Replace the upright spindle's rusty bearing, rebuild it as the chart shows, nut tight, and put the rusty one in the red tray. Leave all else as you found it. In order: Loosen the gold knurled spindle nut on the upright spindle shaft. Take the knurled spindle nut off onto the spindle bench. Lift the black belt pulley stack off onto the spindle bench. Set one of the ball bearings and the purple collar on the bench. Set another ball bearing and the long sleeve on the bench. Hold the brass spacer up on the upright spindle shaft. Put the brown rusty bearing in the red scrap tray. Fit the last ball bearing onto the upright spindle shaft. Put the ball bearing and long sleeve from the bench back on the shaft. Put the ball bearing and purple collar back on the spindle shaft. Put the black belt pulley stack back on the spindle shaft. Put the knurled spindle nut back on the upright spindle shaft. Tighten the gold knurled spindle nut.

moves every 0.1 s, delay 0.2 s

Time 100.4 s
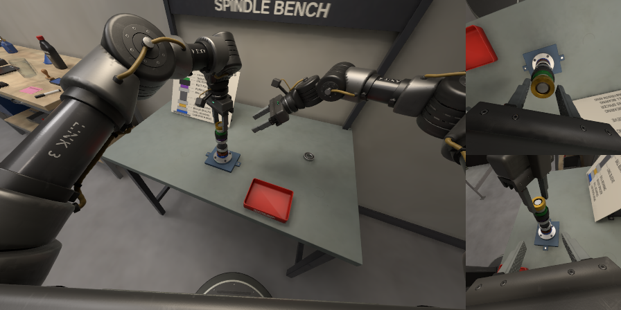C548 R521600376424564510513500599072e608542313 L489606380500600500449500586051e461527322

L500500499500559500500e501501500
L500500500500559500500e500501500
L500499500500559500500e500500500
L500500500500559500500e500500500
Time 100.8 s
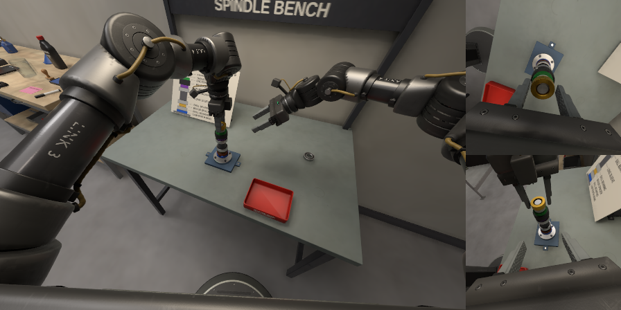C548 R521599376424564510513500599072e608542313 L489606380500600500540500592051e461527322

L500500500500559500500e499498499
L500500500500559500500e499498499
L500499500501559500500e499499500
L500499500501559500500e499501501
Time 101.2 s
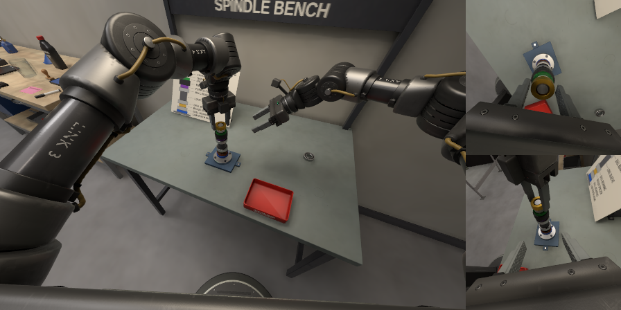C548 R521600376424564510513500599072e608542313 L489606380500600499591500540051e461526322

L500500500500559500500e500503501
L500500500500560500500e500500500
L500500500500560500500e500500500
L499500499500559500500e500499500
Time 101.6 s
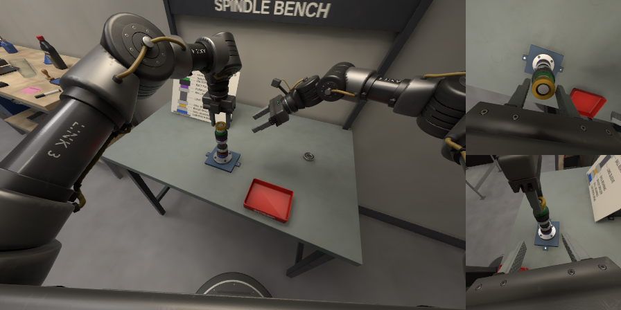C548 R521600376424564510513500599072e608543313 L489606380500600500586500449051e461527322

L500500500500559500500e500500500
L500500500500559500500e500500500
L500499500500560500500e500499500
L500500499500559500500e500499500
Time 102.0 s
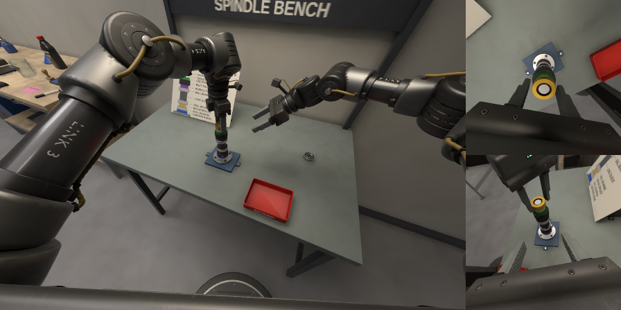C548 R521599376424564510513500599072e608542313 L489606380500600500528500404051e461526322

L500500500500559500500
L500500500500556500482
L499499499500536500500
L499500499500514500500
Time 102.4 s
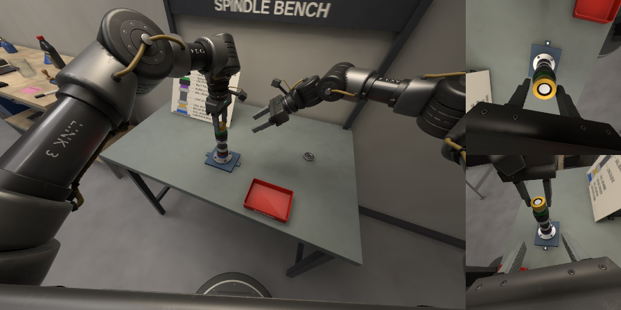C548 R521600376424564510513500599072e608543313 L489606380500600500447500415051e461525321

L501499501500503500500
hold
hold
hold
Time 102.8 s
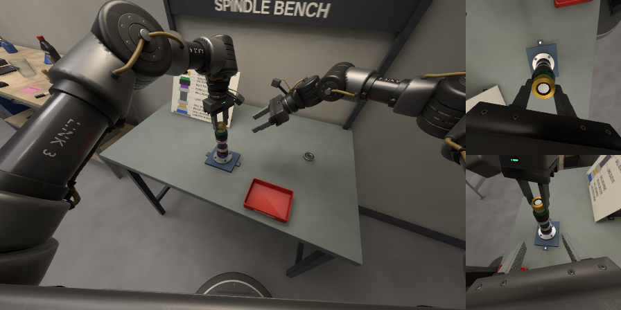C548 R521600376424564510513500599072e608542313 L489606380500600500429500430042e461523321

hold
L501499500500476500500
L501499501500452500500
L501499501500441500500
L501499501500440500500
L501499501500440500500
